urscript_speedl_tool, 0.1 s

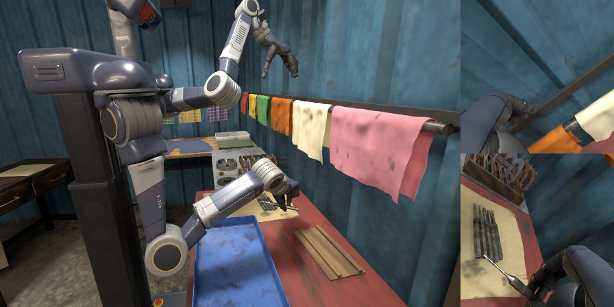R 169 400 672, 24 96 14, 42 -23 88, 5, tips 15 37 124, 23 57 125, 5 57 125, -10 43 56, -22 42 51. L 183 -33 855, 0 100 0, -99 0 -11, 96, tips 15 12 123, 21 -106 124, 4 -106 125, -13 -107 122, -28 -104 102. Base. Camera 1290, -1 29 96, 100 5 0

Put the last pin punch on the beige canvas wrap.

speedl(in_tool([0.050, 0.040, 0.007, 0.12, -0.14, 0.55]), a=5) # right
rq_move(255) # right
set_thumb([0.000, 0.000, 0.000]) # right
set_index([0.000, 0.000, 0.000]) # right
set_middle([0.000, 0.000, 0.000]) # right
set_ring([0.000, 0.000, 0.000]) # right
set_little([0.000, 0.000, 0.000]) # right
speedl(in_tool([0.000, 0.000, 0.000, 0.00, 0.00, 0.00]), a=5) # left
rq_move(0) # left
set_thumb([0.000, 0.000, 0.000]) # left
set_index([0.000, 0.000, 0.000]) # left
set_middle([0.000, 0.000, 0.000]) # left
set_ring([0.000, 0.000, 0.000]) # left
set_little([0.000, 0.000, 0.000]) # left
set_base([0.000, 0.000, 0.00])
